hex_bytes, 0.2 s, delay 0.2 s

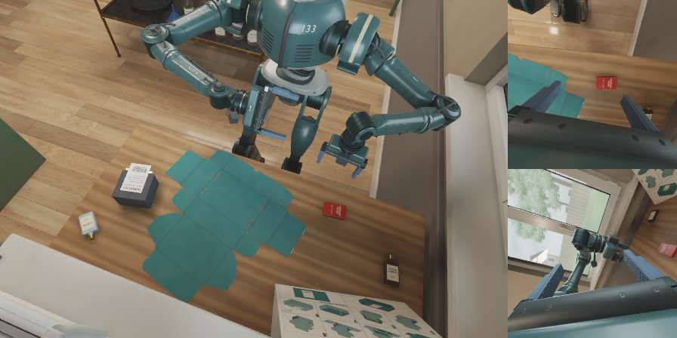R 122 598 520, 94 3 -34, -19 86 -47, 110. L 306 771 468, 0 100 0, 89 0 -45, 110. Base. Camera 1722, 4 86 51, 100 -4 0

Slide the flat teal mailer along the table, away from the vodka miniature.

A5895B72C832AE2F16000800800800800800800000800800800
